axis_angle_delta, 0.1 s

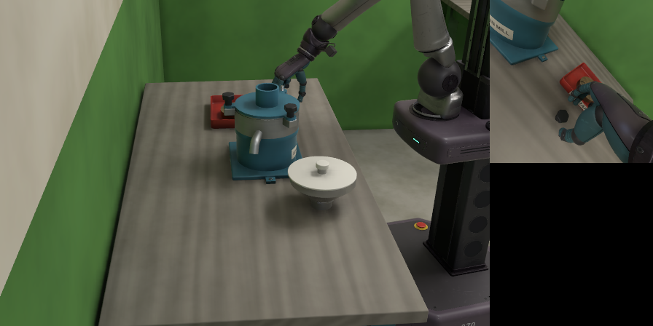R 431 -197 56, 0 0 -100, 100 9 0, 57, tips 15 11 124, 23 83 125, 7 83 125, -10 40 66, -21 39 60. Base. Camera 996 1455 784, -22 -85 -48, -97 25 0

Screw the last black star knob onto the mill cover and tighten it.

position: 0.1 0.0 -1.4; gripper: 4.6; thumb: 0.0 0.6 0.0; index: 0.0 -0.6 0.0; middle: 0.0 -0.5 0.0; ring: 0.0 0.0 -0.1; little: 0.0 0.0 0.0
base: 0.0 0.0 0.0
